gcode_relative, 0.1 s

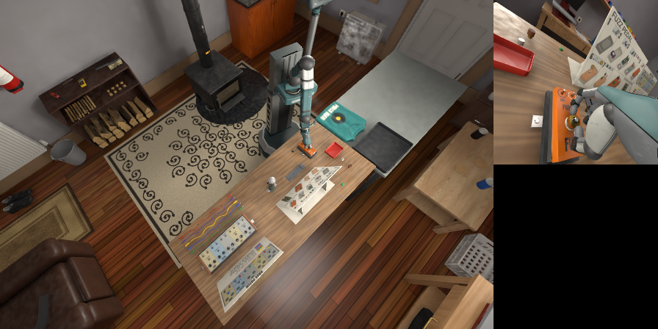R 518 -137 54, 1 0 -100, 95 -32 1, 2, tips 7 35 106, 29 61 109, 6 44 69. Base. Camera 1134 -807 1551, -41 12 -90, 42 90 -7

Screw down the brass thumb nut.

G91 G1 X0.0 Y0.0 Z0.0 A0.0 B0.0 C0.0 S0.0
M100 (thumb) 1.2 -0.6 0.1
